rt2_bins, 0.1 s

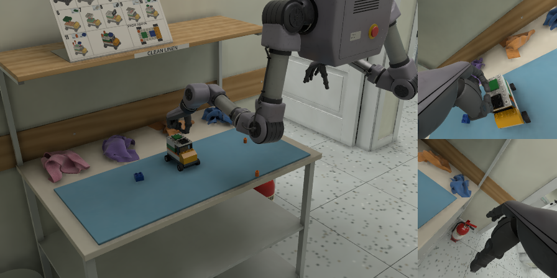R 330 -310 238, 0 0 -100, 100 0 0, 96, tips 15 -12 123, 26 105 124, 5 106 125, -16 106 122, -40 102 103. L 437 343 149, 0 0 -100, -98 -18 0, 0, tips 15 -37 108, 22 -55 109, 5 -44 74, -11 -40 66, -27 -37 60. Base. Camera -940 1237 935, 72 -54 -44, -60 -80 -1

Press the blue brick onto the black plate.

0 128 128 128 128 128 128 0 128 128 128 128 128 128 128 128 128 128 128 128 128 128 128 128 128 128 128 128 128 255 128 128 128 128 128 128 128 128 128 128 128 128 128 128 128 128 128 128
